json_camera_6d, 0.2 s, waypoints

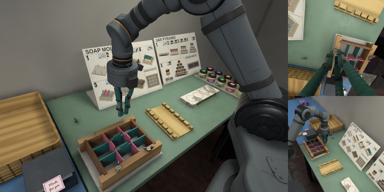R -85 59 632, -8 82 57, 99 1 12, 15. Base. Camera 539, 8 -82 -57
{"arm": {"position": [-0.085, 0.059, 0.632], "rotation": [-0.088, -0.577, 0.812, 0.993, 0.014, 0.118], "gripper": 0.015}, "base": [0.000, 0.000, 0.000]}

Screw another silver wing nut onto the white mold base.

{"arm": {"position": [-0.085, 0.061, 0.634], "rotation": [-0.088, -0.577, 0.812, 0.993, 0.015, 0.118], "gripper": 0.000}, "base": [0.000, 0.000, 0.000]}
